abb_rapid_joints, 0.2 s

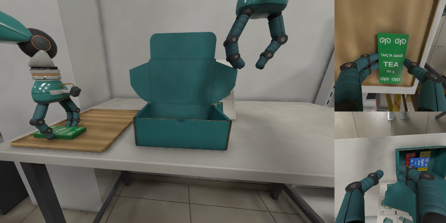R joints 113 60 -70 93 104 -98 -29, 513 -150 215, 0 1 -100, 1 100 1, 30, tips 0 -24 146, 12 23 146, -12 23 147. L joints 103 80 -99 92 101 -67 30, 518 370 24, 0 0 -100, -100 1 0, 53, tips 0 38 145, 12 -32 146, -12 -32 146. Torso joints 432. Base. Head 5 18. Camera 196 9 192, 95 9 -30, 9 -100 0
T_ROB_R: MoveAbsJ [113.2,59.9,-70.5,93.0,103.9,-97.9,-29.4], vmax, fine, tool0;
T_ROB_R: g_MoveTo 29.6;
T_ROB_R: Set_thumb [0.0,-23.9,145.5];
T_ROB_R: Set_index [11.5,22.6,146.4];
T_ROB_R: Set_middle [-11.5,23.0,146.7];
T_ROB_L: MoveAbsJ [103.0,80.0,-99.0,92.1,100.9,-67.0,30.3], vmax, fine, tool0;
T_ROB_L: g_MoveTo 53.0;
T_ROB_L: Set_thumb [0.0,37.9,145.1];
T_ROB_L: Set_index [11.5,-32.2,146.2];
T_ROB_L: Set_middle [-11.5,-32.2,146.1];
Set_torso [432.3];
Set_base [0.0,0.0,0.0];
Set_head [5.2,17.7];

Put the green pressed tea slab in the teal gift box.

T_ROB_R: Set_thumb [0.0,-23.6,145.2];
T_ROB_R: Set_index [11.5,23.2,146.3];
T_ROB_R: Set_middle [-11.5,23.8,146.7];
T_ROB_L: MoveAbsJ [103.4,80.2,-98.7,92.3,101.0,-67.6,30.0], vmax, fine, tool0;
T_ROB_L: g_MoveTo 38.2;
T_ROB_L: Set_thumb [0.0,24.3,143.3];
T_ROB_L: Set_index [11.5,-21.2,144.2];
T_ROB_L: Set_middle [-11.5,-21.2,144.1];
